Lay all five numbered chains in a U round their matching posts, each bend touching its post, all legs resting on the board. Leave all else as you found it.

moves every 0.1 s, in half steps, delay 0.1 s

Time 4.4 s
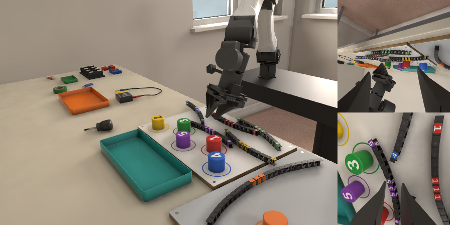C523 R523586445469593479586537536025 L605568418424558529488531406075

R488518468520452514500
hold
hold
R491504489505490506500
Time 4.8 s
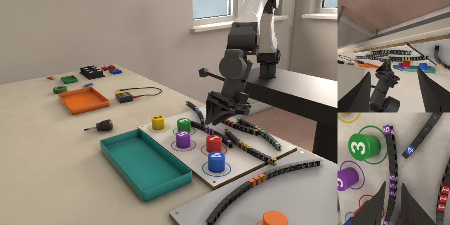C523 R522587442470593479577537553025 L605568418424558529488531406075

hold
hold
R494504488498496503500
R493504485492494501500
R494520484488492499500
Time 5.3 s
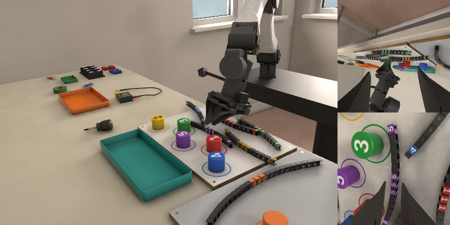C523 R522587442470593479576537554025 L605568418424558529488531406075

R498546482488490496500
R504560488490490493500
R503556492494492491500
R499546494
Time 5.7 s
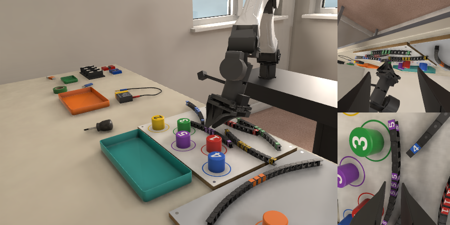C523 R522589441470592476574539555025 L605568418424558529488531406075

hold
R500532500501498496500
R502528501501498496500
R502528501501498496483
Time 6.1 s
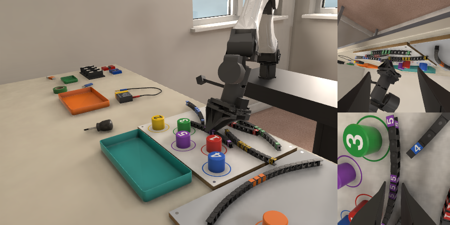C523 R521592440472592474574539555025 L605568418424558529488531406075

hold
R502528501
hold
hold
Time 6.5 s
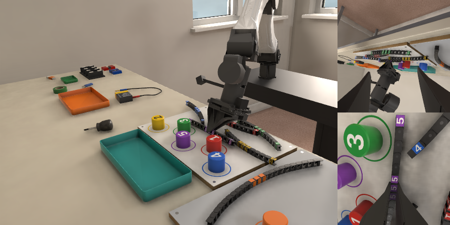C523 R521592440472592473574539555010 L605568418424558529488531406075

R503528502502498494497
R503528502502498494506
hold
hold
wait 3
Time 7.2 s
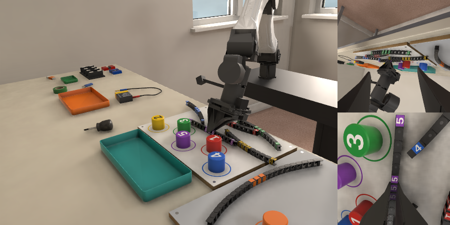C523 R521592440472592473574539555010 L605568418424558529488531406075

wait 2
R497470493493500500500
R492422490488504504500
R498418503493514500500
R504428522501526496500
R510452534509546487500
R515480542512568479500
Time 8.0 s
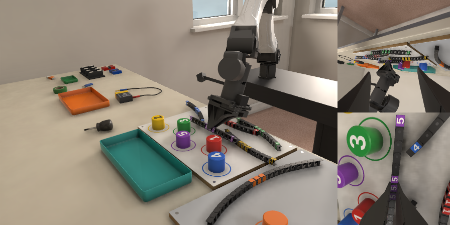C523 R522587440472592474577538551010 L605568418424558529488531406075

R513492541510594475500
R510504531502614472500
R507514529497630473500
R503510527491640474500
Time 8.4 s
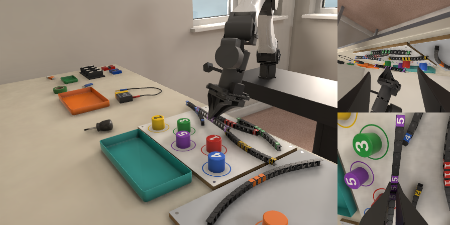C523 R522582440473594480593531519010 L605568418424558529488531406075

R501504520488644479500
R496500512484648484500
R498504510487650484500
R502508511489652480500
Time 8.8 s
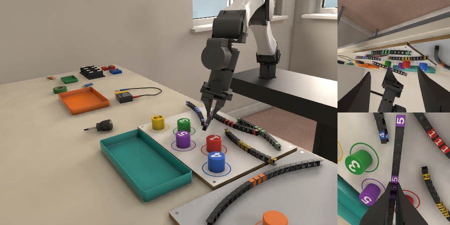C523 R520580439473595486589520459010 L605568418424558529488531406075

R508510513492652477500
R513508519495654472500
R518498527496654468500
R517486531494656464500
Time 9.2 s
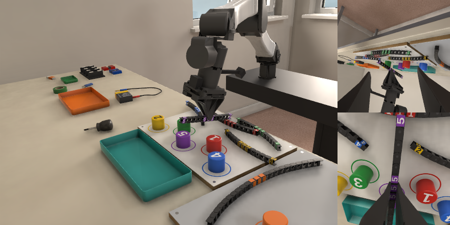C523 R519578436474596493547506412010 L605568418424558529488531406075

R513478526487654462500
R504474512479654461500
R485484480471650465500
R464492450466646472500
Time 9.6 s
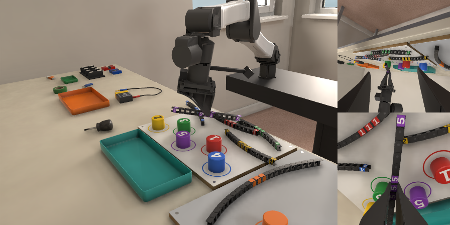C523 R518577440487599501482498402010 L605568418424558529488531406075

R452492440463634479500
R446496438467618484500
R451512451477592491500
R449512457480566501500
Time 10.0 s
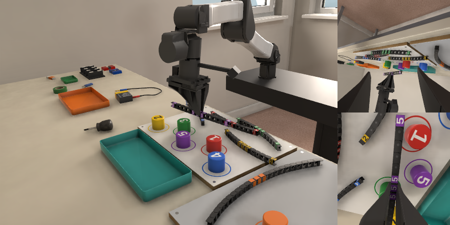C523 R513575436492599493435489425010 L605568418424558529488531406075

R448488456476542513500
R446458455475524522500
R449444457473512528500
R448430459474506531500
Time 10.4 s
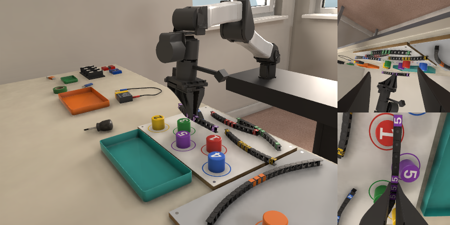C523 R507576431488599488418483445010 L605568418424558529488531406075

R446428462474502533500
R444436468477502533500
R441448473479502534500
R443458477482502533500
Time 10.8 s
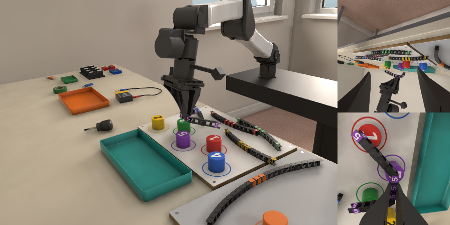C523 R503571426479596480420471448010 L605568418424558529488531406075

R443460477483502532500
R441456476482502533500
R441452473482502533500
R446454477484502530500
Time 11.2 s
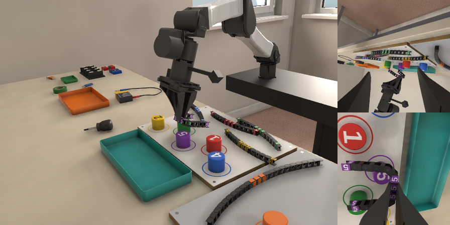C523 R498572424471593475422462449010 L605568418424558529488531406075

R453458484
R461462490
hold
hold
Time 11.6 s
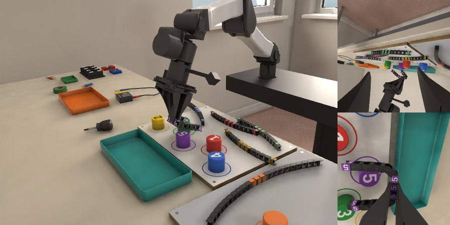C523 R495571421465589472425455451010 L605568418424558529488531406075

hold
R479472505
R482478505498500510500
R490504510503500502500
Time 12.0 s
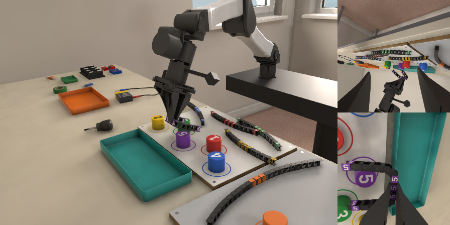C523 R494571421464589471425454452010 L605568418424558529488531406075

R500532514509498494500
R501546516512498489500
R504558515512496486500
R504568515513496485500
